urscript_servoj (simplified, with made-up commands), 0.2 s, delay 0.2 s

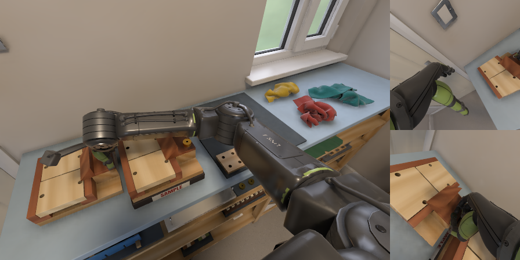R joints 76 12 -79 94 46 -83 65, 509 56 70, -4 -1 -100, 97 25 -4, 7, tips 18 31 107, 18 60 108, 6 44 65, -10 42 58, -22 41 52. L joints 109 65 -73 102 83 -92 36, 479 331 317, 0 -1 -100, -100 0 0, 96, tips 15 12 123, 21 -106 124, 4 -106 125, -13 -107 122, -28 -104 102. Torso joints 344. Base. Camera 96 -35 518, 65 -33 -69, -45 -89 0
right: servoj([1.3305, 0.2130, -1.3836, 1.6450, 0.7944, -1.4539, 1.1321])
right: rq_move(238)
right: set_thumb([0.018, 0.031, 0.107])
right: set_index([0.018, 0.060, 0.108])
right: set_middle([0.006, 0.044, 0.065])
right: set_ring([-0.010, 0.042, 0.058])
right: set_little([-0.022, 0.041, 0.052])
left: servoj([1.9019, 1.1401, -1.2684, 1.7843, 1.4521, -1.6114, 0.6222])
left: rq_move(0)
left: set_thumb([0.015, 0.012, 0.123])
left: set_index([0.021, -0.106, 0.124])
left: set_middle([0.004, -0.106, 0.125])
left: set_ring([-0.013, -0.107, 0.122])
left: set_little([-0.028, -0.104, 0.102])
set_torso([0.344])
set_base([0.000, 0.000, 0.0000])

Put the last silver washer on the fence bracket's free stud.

right: servoj([1.3274, 0.2132, -1.3855, 1.6466, 0.7913, -1.4528, 1.1343])
right: rq_move(255)
right: set_thumb([0.017, 0.033, 0.106])
right: set_index([0.018, 0.057, 0.107])
right: set_ring([-0.011, 0.043, 0.058])
right: set_little([-0.021, 0.041, 0.052])
left: set_thumb([0.015, 0.011, 0.123])
set_base([0.000, 0.000, -0.0001])
